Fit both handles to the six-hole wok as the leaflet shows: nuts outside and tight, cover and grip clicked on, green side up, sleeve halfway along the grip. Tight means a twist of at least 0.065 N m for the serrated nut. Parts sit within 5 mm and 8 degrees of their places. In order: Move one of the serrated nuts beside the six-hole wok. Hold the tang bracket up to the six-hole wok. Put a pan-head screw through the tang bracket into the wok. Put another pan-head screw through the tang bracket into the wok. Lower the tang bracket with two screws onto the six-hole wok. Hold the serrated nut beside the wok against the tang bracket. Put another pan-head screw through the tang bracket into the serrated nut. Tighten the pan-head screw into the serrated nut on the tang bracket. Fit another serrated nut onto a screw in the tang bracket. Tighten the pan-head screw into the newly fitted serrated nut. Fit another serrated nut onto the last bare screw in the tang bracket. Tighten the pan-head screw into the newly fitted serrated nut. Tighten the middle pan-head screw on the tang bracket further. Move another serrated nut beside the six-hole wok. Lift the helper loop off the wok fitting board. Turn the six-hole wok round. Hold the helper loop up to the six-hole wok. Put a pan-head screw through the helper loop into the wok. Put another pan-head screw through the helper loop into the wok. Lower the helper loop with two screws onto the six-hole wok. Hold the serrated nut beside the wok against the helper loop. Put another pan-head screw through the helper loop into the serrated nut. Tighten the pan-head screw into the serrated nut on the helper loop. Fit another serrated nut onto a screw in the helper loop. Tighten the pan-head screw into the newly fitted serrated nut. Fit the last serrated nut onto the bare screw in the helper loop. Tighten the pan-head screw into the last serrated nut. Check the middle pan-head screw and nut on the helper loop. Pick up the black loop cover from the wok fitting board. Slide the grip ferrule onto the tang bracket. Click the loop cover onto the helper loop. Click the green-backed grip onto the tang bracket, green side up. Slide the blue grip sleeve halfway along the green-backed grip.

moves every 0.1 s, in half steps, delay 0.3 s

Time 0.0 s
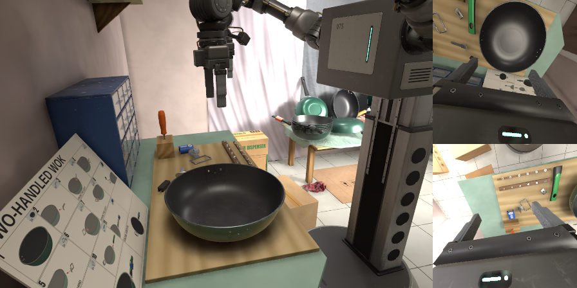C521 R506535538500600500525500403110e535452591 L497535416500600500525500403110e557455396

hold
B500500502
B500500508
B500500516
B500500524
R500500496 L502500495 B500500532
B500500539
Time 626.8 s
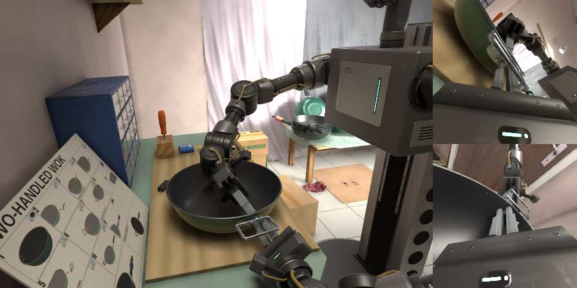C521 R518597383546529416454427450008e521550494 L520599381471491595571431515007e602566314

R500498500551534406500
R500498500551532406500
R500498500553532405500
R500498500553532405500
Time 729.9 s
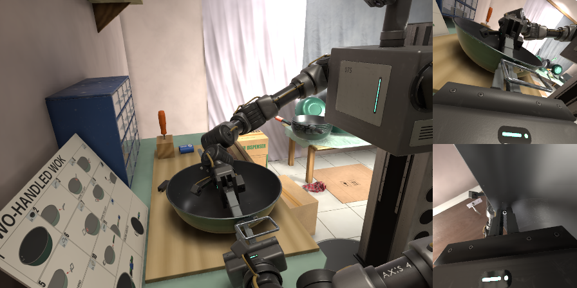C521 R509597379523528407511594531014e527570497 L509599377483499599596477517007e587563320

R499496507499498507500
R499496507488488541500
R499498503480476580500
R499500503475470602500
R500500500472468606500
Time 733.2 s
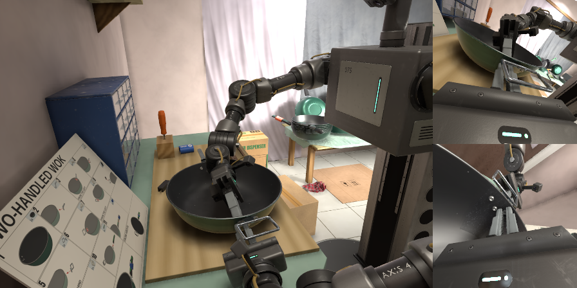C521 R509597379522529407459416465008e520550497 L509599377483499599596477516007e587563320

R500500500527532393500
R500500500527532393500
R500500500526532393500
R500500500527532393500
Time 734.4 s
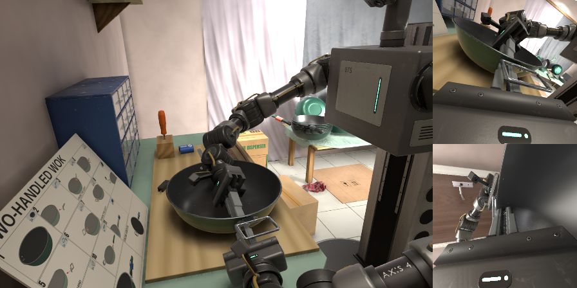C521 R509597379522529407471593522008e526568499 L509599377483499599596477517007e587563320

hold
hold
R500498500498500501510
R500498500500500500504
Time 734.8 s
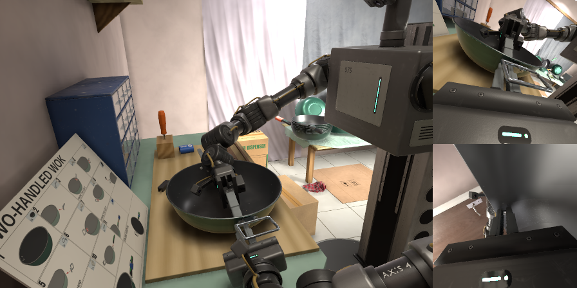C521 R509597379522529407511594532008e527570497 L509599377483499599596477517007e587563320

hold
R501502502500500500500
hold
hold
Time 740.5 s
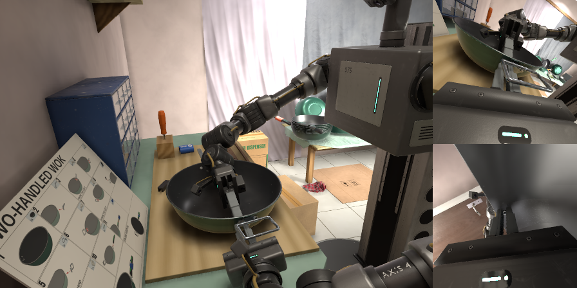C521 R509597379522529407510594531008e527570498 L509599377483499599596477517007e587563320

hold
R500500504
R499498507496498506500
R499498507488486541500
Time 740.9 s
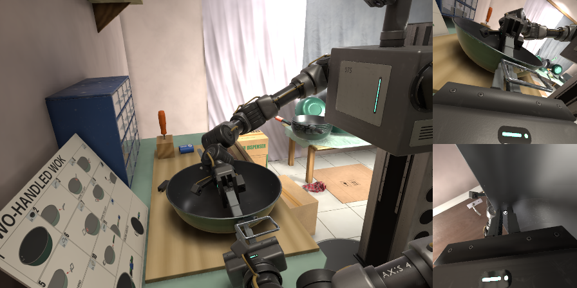C521 R509597379522529407511594531012e527570498 L509599377483499599596477516007e587563320

R500500504480474580500
R498498501475470602500
R500500500472468606500
R500500500474468605500
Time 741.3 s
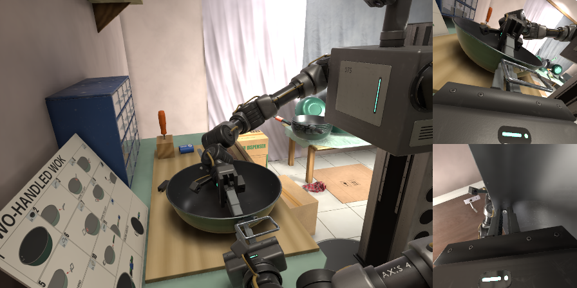C521 R508597380523528407491596527012e526569499 L509599377483499599596477516007e587563320

R500500500474468605500
R501498502472468606500
R501500502472468606500
R500500500472468606500
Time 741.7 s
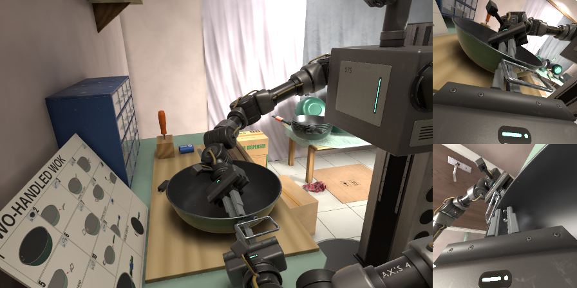C521 R508597380523529407425566502012e523564501 L509599377483499599596477516007e587563320

R500500500474468605500
R500500500474468605500
R500500500474468605500
R500500500472468606500
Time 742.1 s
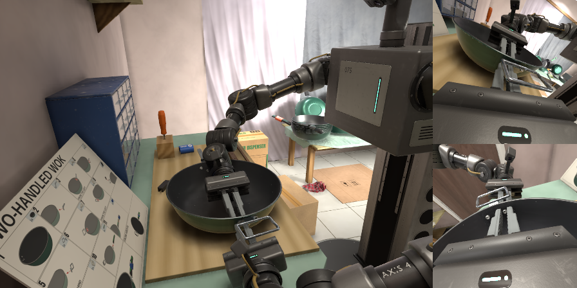C521 R508597380523528407403495475012e521558501 L509599377483499599596477516007e587563320

R500500500472468606500
R500500500474468605500
R500500500475470598500
R503500497483480563500
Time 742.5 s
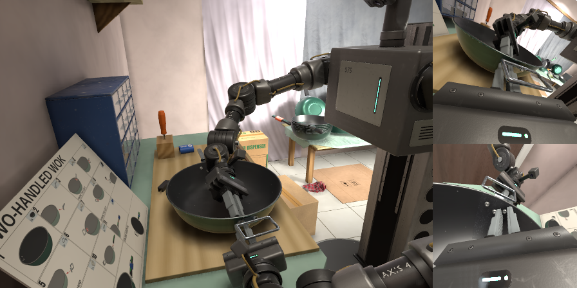C521 R508597380522528407441427464012e520552499 L509599377483499599596477516007e587563320

R503500492493492528500
hold
hold
hold
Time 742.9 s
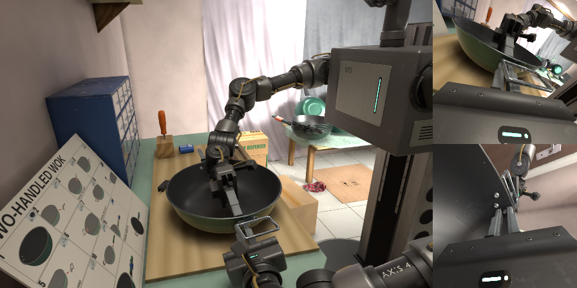C521 R509597379523528407496405470012e520547496 L509599377483499599596477516007e587563320

R500502500499500498488
hold
hold
R500498500
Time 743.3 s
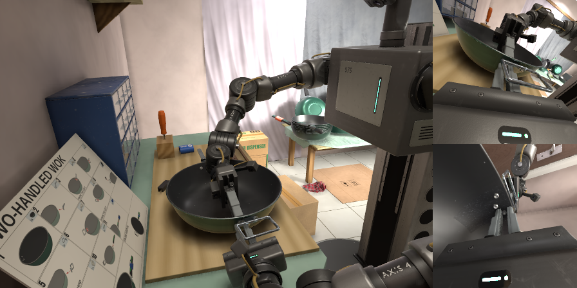C521 R509597379522528407497405470012e520547495 L509599377483499599596477516007e587563320

R500498500507508477500
R500498500517520437500
R500498500523528408500
R500500500525532398500
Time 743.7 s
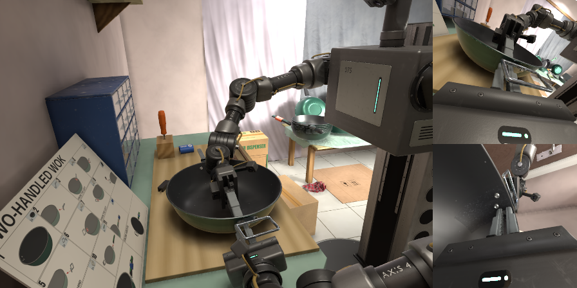C521 R509597379523528407495405470008e520548495 L509599377483499599596477516007e587563320

R500500500526532393500
R500500500527532393500
R500500500527534393500
R500500500527534393500
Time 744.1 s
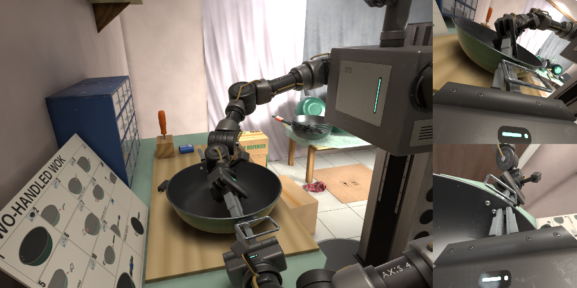C521 R509597379522529407436433464008e520551498 L509599377483499599596477517007e587563320

R500500500526532393500
R500500500527532391500
R500500500527532393500
R500500500527534393500
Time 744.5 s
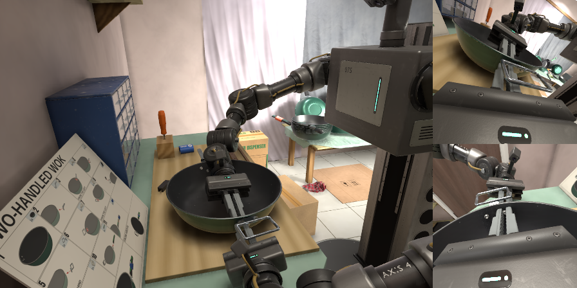C521 R509597379522529407403503478008e521557500 L509599377483499599596477516007e587563320

R500500500527534393500
R500500500527532393500
R500500500527532393500
R500500500527532393500
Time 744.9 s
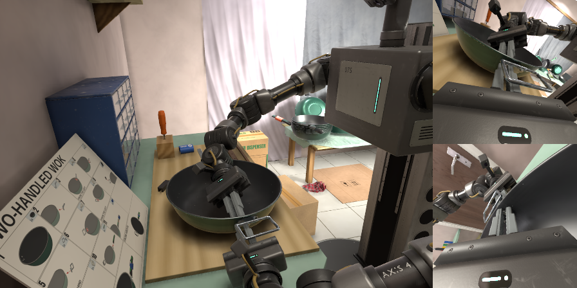C521 R509597379522529407423564501008e523563500 L509599377483499599596477516007e587563320

R500500500520526416500
R500498500510514456500
hold
hold
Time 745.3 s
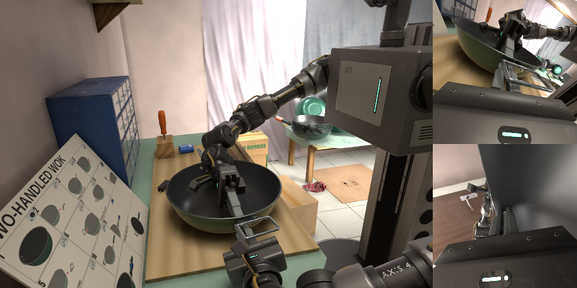C521 R509597379523529407499596529008e526569498 L509599377483499599596477516007e587563320

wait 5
R502498499499500498510
R502498499499500498505
hold
hold
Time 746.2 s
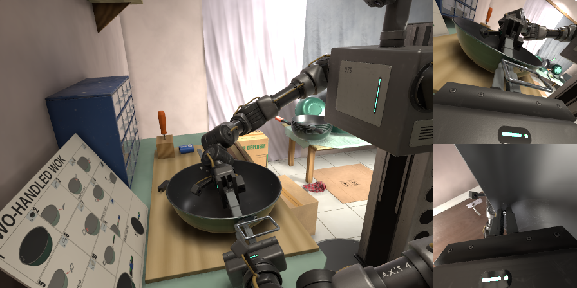C521 R509597379522529407510594531008e527570497 L509599377483499599596477516007e587563320

hold
hold
hold
hold
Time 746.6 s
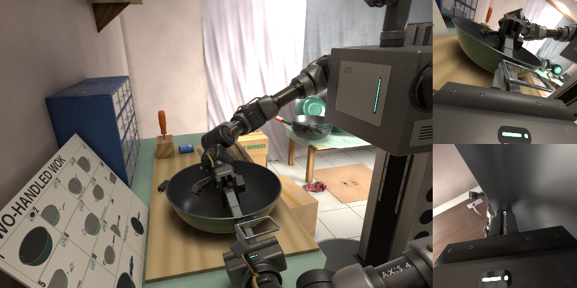C521 R509597379522528407511594531008e527570497 L509599377483499599596477516007e587563320

R499500503
R499498507
R499498507495492522500
R498498505485482562500
R498498501475472593500
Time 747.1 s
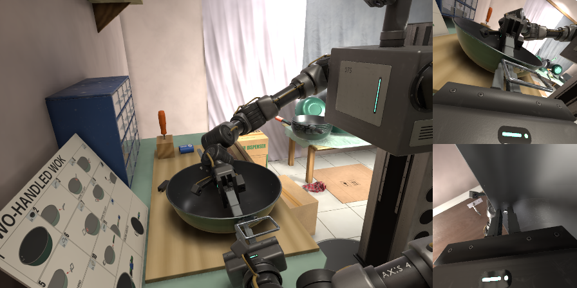C521 R509597379522528407511594531013e527570497 L509599377483499599596477516007e587563320

R500500500472468606500
R500500500474468605500
R501500502474468605500
R499500503472468606500
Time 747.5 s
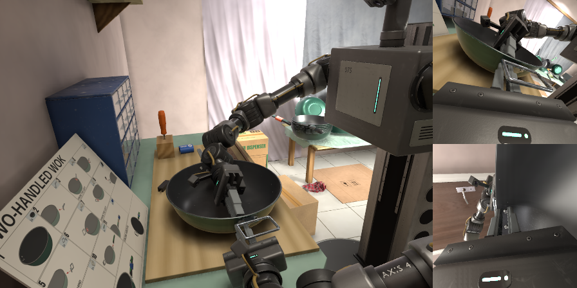C521 R509596380523528407463591518013e525568500 L509599377483499599596477516007e587563320

R498500501472468606500
R500500500474468605500
R502498499472468606500
R500500500472468606500
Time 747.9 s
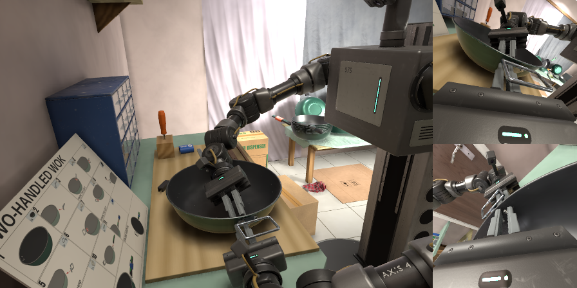C521 R509596380523528407414550494013e522562501 L509599377483499599596477516007e587563320

R500500500472468606500
R500500500474468605500
R501500502474468605500
R501500502474468605500
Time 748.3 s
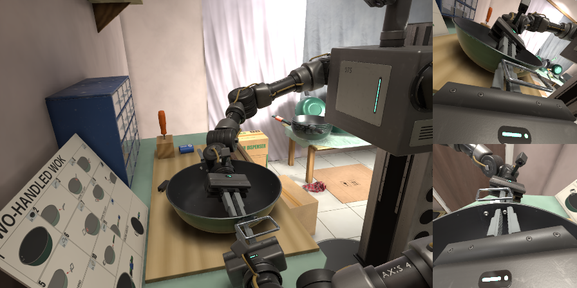C521 R508596380523528407411466468013e521556500 L509599377483499599596477516007e587563320

R500500500474468605500
R501500497478474585500
R502502495489488543500
R501502493
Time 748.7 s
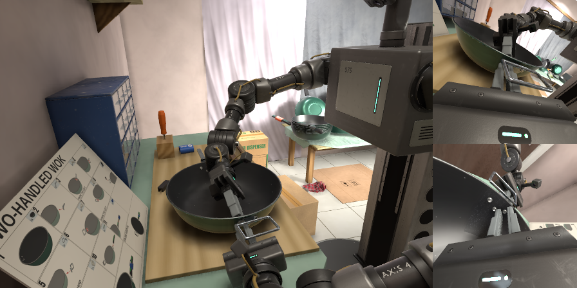C521 R509597380523529407467412465013e520550498 L509599377483499599596477516007e587563320

R500502496500500500500
hold
hold
hold
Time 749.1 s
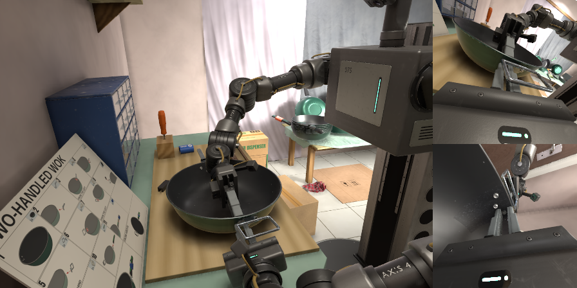C521 R509597379522528407496405470013e520547496 L509599377483499599596477516007e587563320

R500500500500500500487
hold
hold
hold
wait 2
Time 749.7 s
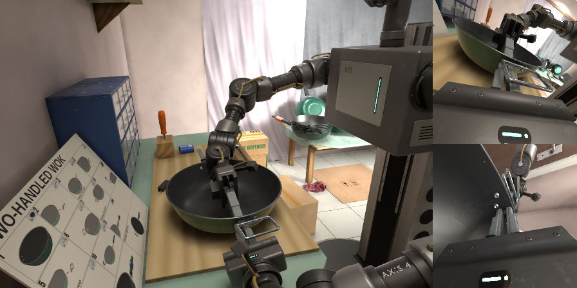C521 R509597379522529407496405470009e520548495 L509599377483499599596477516007e587563320

R500498500505508478500
R500498500515520438500
R500498500523528408500
R502498499525532396500
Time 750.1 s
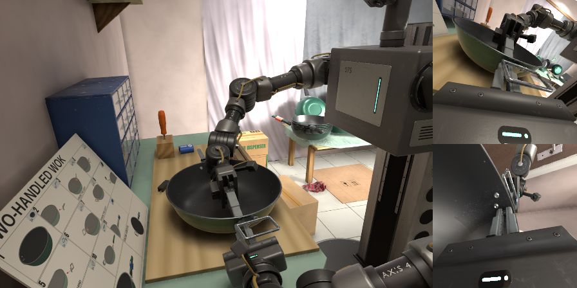C521 R509597379522529407495405469008e520547495 L509599377483499599596477516007e587563320

R502498499525534392500
R502498499527534391500
R502498499527532393500
R502498499526532393500
